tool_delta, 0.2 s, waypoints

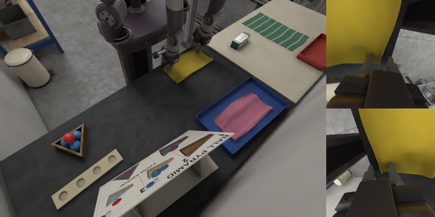R 20 676 700, -17 96 21, 60 27 -75, 42. L 199 675 848, -18 96 21, -61 -28 74, 42. Base. Camera 698, 0 85 53, 100 0 0

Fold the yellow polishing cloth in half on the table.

R500505499500500500503 L499496497501500501501
